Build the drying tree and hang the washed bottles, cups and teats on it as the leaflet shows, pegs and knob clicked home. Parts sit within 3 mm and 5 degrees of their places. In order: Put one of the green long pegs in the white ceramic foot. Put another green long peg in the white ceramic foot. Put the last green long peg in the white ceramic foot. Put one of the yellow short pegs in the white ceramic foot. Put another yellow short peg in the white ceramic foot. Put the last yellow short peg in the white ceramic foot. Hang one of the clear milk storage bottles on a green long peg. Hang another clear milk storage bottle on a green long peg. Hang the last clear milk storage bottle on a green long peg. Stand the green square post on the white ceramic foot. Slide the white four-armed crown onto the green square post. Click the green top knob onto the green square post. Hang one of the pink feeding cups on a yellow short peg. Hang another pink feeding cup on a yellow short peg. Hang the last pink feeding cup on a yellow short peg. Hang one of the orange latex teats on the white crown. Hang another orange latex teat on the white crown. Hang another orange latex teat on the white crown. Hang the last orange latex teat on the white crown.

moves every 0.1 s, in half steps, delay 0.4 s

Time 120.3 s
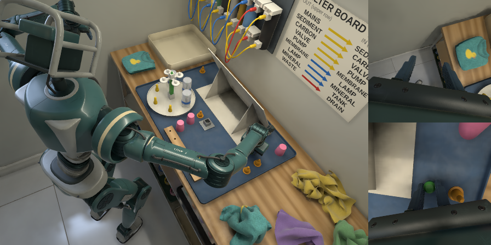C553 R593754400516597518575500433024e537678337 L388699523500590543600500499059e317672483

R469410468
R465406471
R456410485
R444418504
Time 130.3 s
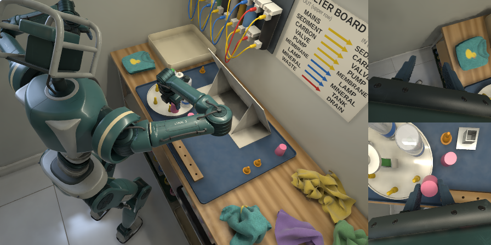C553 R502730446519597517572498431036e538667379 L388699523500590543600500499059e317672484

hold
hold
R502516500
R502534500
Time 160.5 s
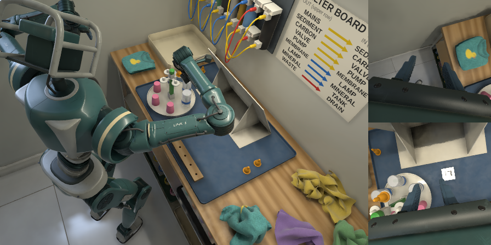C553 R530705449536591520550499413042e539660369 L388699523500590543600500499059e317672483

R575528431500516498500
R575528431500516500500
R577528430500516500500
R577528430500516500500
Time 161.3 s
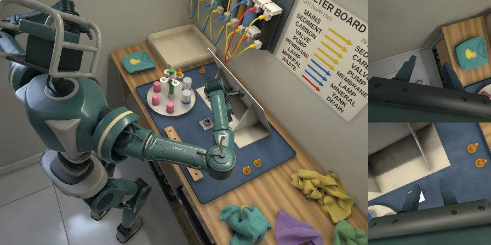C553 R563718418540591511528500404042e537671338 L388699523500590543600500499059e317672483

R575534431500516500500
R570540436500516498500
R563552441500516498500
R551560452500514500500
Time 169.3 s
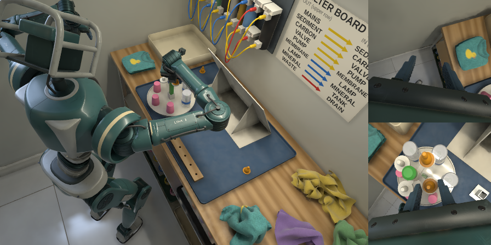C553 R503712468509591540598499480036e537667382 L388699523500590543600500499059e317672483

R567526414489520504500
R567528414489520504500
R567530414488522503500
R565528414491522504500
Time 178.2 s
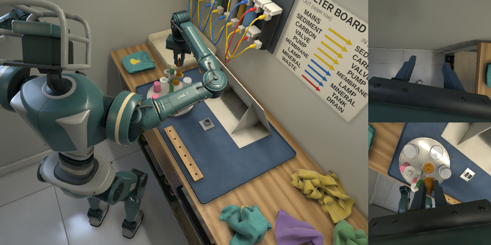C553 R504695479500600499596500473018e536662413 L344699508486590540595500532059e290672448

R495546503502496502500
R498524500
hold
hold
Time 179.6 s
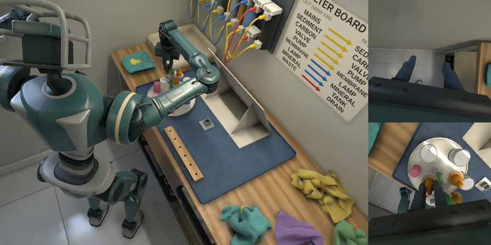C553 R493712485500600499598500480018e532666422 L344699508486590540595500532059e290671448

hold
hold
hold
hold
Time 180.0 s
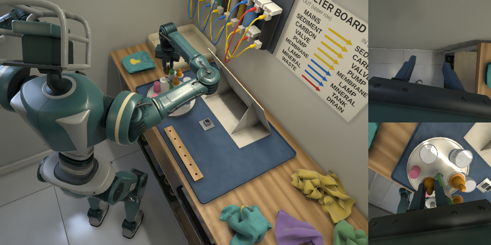C553 R493715485500600499598500480020e532667422 L344699508486590540595500532059e290671448

R500500500500500502510
R500500500500500500503
R500500500500500500513
R500500500
hold
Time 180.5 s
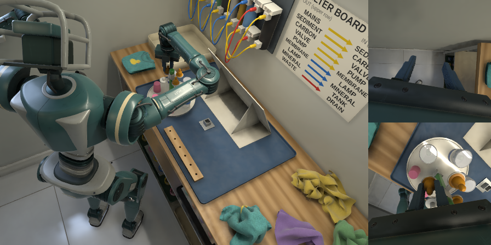C553 R493715485501600499598499480022e532667423 L344699508486590540595500532059e290671448

hold
hold
hold
R500478500
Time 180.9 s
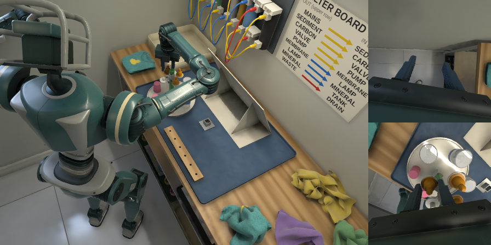C553 R493715485500600499598500480036e532667423 L344699508486590540595500532059e290671448

R501456506
R505454532508502498500
R509468559514506497496
R516498583520508496500
R526530593525508493500
R543554585527510492500
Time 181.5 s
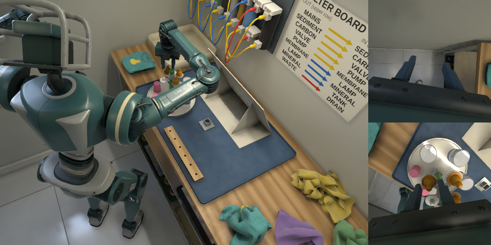C553 R493709487500600500598500480036e531664424 L344699508486590540595500532059e290671448

R556564572527510492500
R566568557527510492500e510528492
R570572550527510492500
R573572546527510490500
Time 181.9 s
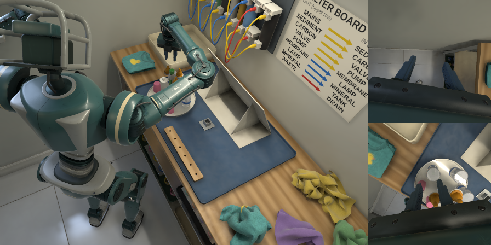C553 R497709502504599512597499475032e527665428 L344699508486590540595500532059e290671448

R574574541527508490500
R577572536527508490500
R577572533527510490500
R574570531527510490500
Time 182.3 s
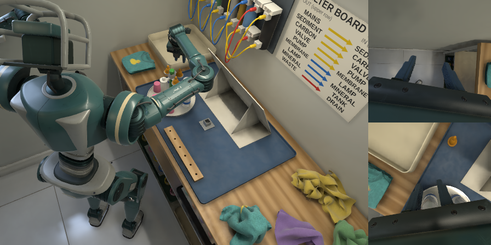C553 R512725517512594532594499466032e529674428 L344699508486590540595500532059e290671448

R569564528522508489500
R556552521517506492500
R540538514513504495500
R520520506507502496500
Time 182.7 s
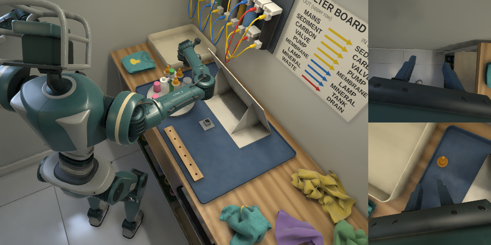C553 R526738524521586546592499460032e530680426 L344699508486590540595500532059e290671448

R506508501
hold
hold
R507506513
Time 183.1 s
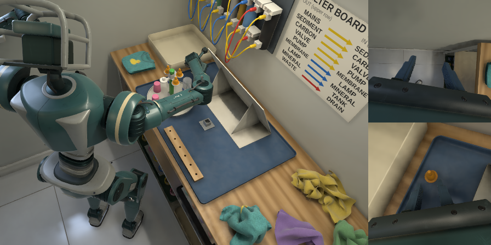C553 R539750529529578556590499455032e528688426 L344699508486590540595500532059e290671448

R512512526
R513514530500502500500
R511512524
R507506513
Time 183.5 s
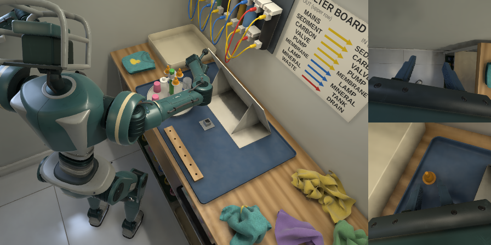C553 R540750529529577556590499455032e528688426 L344699508486590540595500532059e290671448

hold
hold
R500500500500500500484
hold
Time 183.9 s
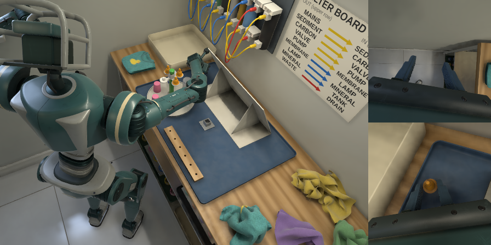C553 R542753535529577556589499455032e523691432 L344699508486590540595500532059e289671448

hold
hold
hold
hold
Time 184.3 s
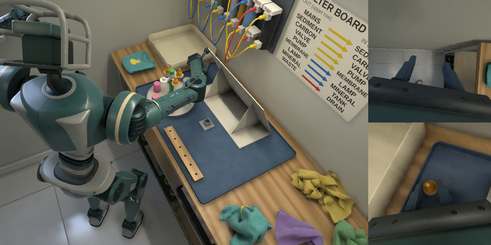C553 R543753535529577556589499455027e523691432 L344699508486590540595500532059e290671448

hold
R495482497500500500497
R490464490
R475446477498502502500
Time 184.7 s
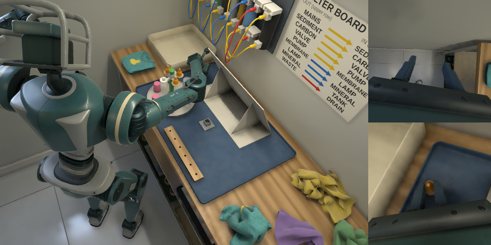C553 R542753535529577556589499455018e523691432 L344699508486590540595500532059e290671448

R461438463495504503500
R453432453495506503500e532454469
R452430447495508503500e530454467
R453428443495508503500e526458468
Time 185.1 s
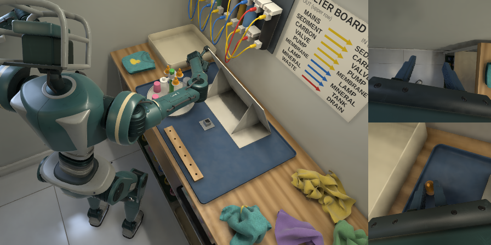C553 R541748533529578556589499455018e524689431 L344699508486590540595500532059e290671448

R452430441495510503500
R452428441497512503500
R452430441497512503500
R452432439496512501500
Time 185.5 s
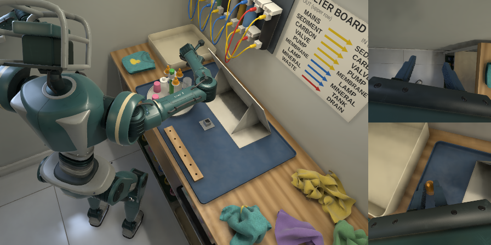C553 R529731521530580551587499450018e533678422 L344699508486591540595500532059e290672448

R451436435496514501500
R449438433497514503500
R446440432497514503500e500464492
R446446430498514500500
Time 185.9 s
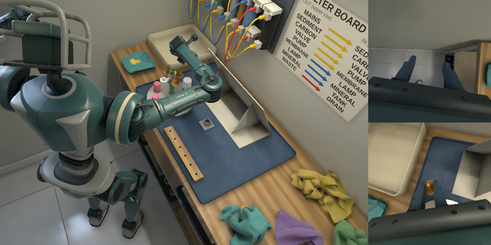C553 R520718510533581548583499444018e535673417 L344699508486590540595500532059e290672448

R446452428498514500500
R443460426500514500500
R444472428500514500500
R452488439500514498500e488476513
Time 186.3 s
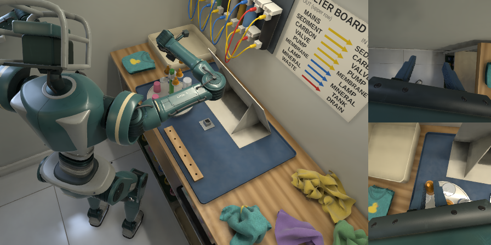C553 R509705495537582543577499436018e536666414 L344699508486590540595500532059e290672448

R458504450502512498500e483466514
R467522462503510495500e483468514
R474536473505510495500e480478521
R483542485505508493500e483492524
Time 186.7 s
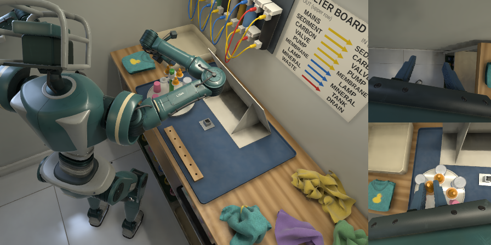C553 R497697480542582540570499428018e535661415 L344699508486590540595500532059e290672448

R489538494505506493500e485494524
R493524497e489496515
R498508498
hold
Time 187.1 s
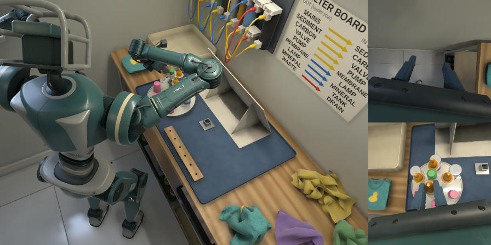C553 R491702473548578539564499423018e532655418 L344699508486590540595500532059e290672448

hold
R500514500
R502526498498500502500
R502528498
R500522498
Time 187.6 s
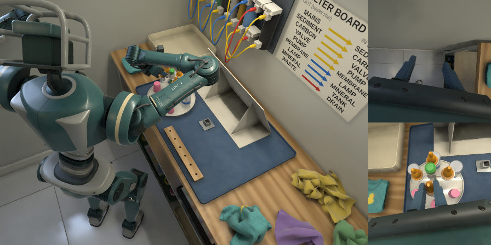C553 R490707472551576539562499422018e530654421 L344699508486590540595500532059e290672448

R498516500
R498512500
R500506500
hold
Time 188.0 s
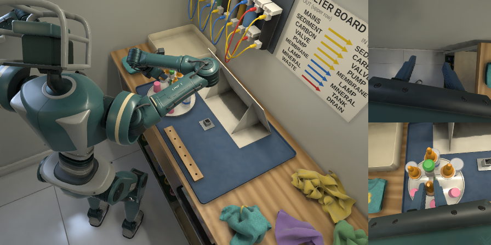C553 R490711472551577539562499422018e530657421 L344699508486590540595500532059e290672448

R500500500500500500505
hold
hold
hold
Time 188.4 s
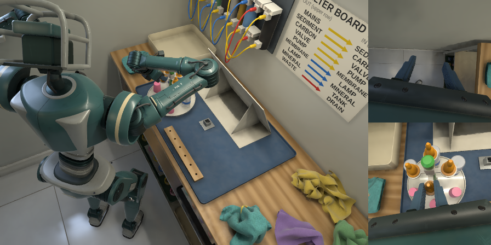C553 R490713472551577539562499422020e530658422 L344699508486590540595500532059e290672448

R500500500500500500510
R500500500500500500503
R500500500500500500511
hold
hold
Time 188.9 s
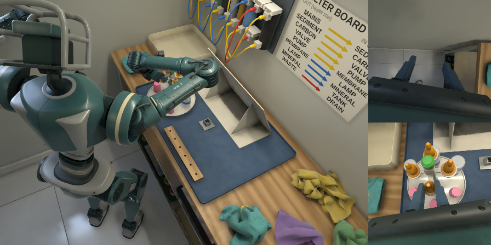C553 R490713472551577539562499422022e530658422 L344699508486590540595500532059e290672448

hold
hold
hold
R500480500
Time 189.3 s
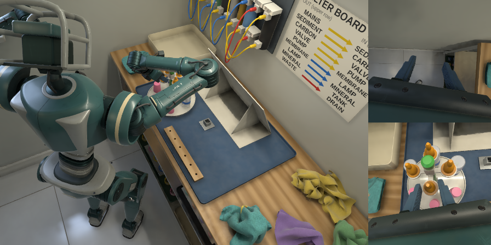C553 R490713472551577539562499422036e530658422 L344699508486590540595500532059e290672448

R498458498e496472493
R487442488e488446490
R473434477500500500534e476424491
R456442465e462416496
R444456457e451418500
R453472461e455434499
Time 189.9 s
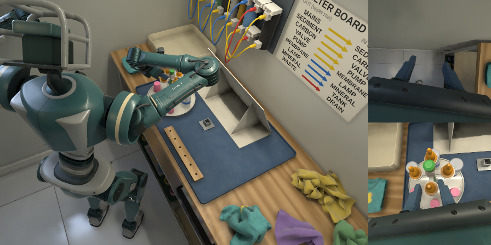C553 R489707472551577539562499422036e530655421 L344699508486590540595500532059e290671448

R467482472e467460501
R483492485
hold
hold
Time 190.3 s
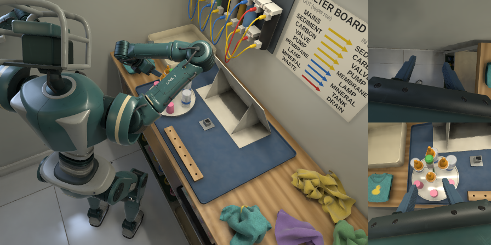C553 R479696463551577539562499422064e520635420 L343699508486590540595500532059e290672448

hold
hold
hold
hold
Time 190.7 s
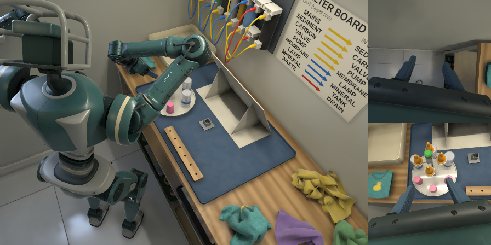C553 R476695461551577539562499422070e518633421 L344699508486590540595500532059e290671448

hold
hold
hold
hold
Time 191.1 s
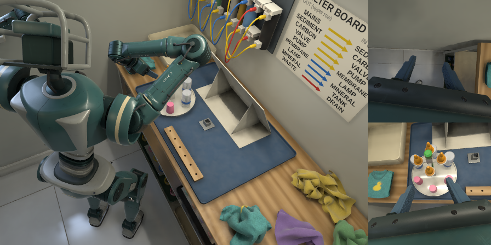C553 R476695461551577539562499422070e518633421 L344699508486590540595500532059e290671448

hold
hold
hold
hold
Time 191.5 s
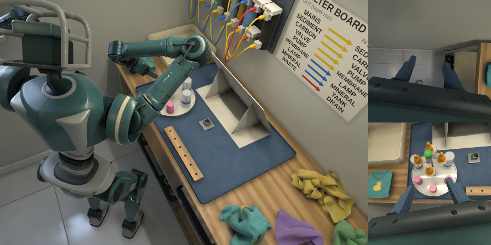C553 R476695461551577539562499422070e518633421 L344699508486590540595500532059e290671448

done
